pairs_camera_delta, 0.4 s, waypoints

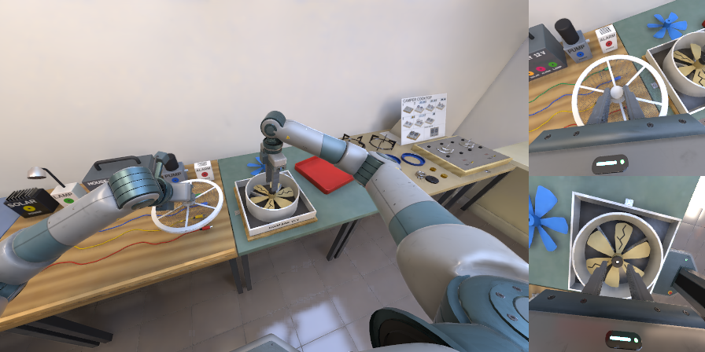R 30 32 730, 0 76 66, 38 61 -70, 46. L -268 74 607, -4 19 98, 100 -5 5, 31. Camera 610, 0 -76 -65

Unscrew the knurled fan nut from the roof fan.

R: position x=+0 y=+2 z=+1 rotation rx=-0.3 ry=-0.1 rz=+0.5 | L: position x=-15 y=+5 z=-4 rotation rx=+0.1 ry=-1.1 rz=-0.8 grip=-10
